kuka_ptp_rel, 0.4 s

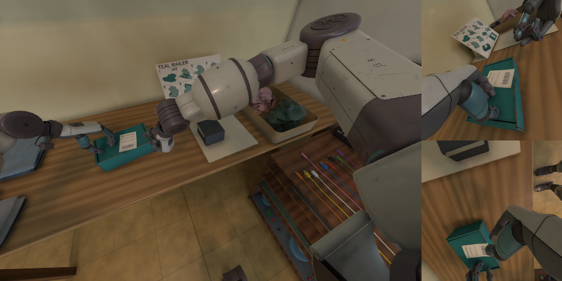R joints 126 37 -113 121 56 -46 -123, 689 40 141, 68 66 -33, -27 -19 -94, 6, tips 21 39 153, 24 75 155, 9 54 93. L joints 96 56 -74 95 91 -51 -23, 778 237 94, 1 -3 -100, -58 82 -3, 30, tips 21 -33 153, 30 -83 155, 6 -83 155. Torso joints 404. Base. Camera 216 -33 592, 59 -27 -76, -42 -91 0

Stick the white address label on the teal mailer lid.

R: PTP_REL {A1 -7.62, A2 -5.33, A3 2.25, A4 -0.31, A5 -16.20, A6 -9.06, A7 15.66}
R: GRIP(5.0)
R: SET_thumb({thumb_x 0.3, thumb_y 1.4, thumb_z 0.2})
R: SET_index({index_x 0.0, index_y 1.5, index_z 0.2})
L: GRIP(29.5)
